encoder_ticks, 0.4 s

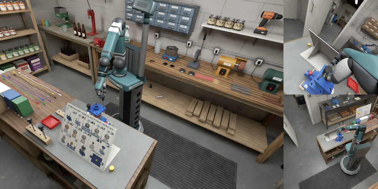R joints -33 -4 131 16 16, 412 253 313, -8 14 -99, 94 35 -2, 13, tips 15 27 124, 15 65 125, 6 45 62. Torso joints 674. Base. Camera 857 1003 1008, -60 -52 -61, -70 70 9
1677,1998,3544,2234,2225,13,15,27,124,15,65,125,6,45,62,674,0,0,2048

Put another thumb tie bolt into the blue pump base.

1678,2079,3594,2101,2224,0,16,37,121,16,55,122,6,45,62,675,0,0,2048
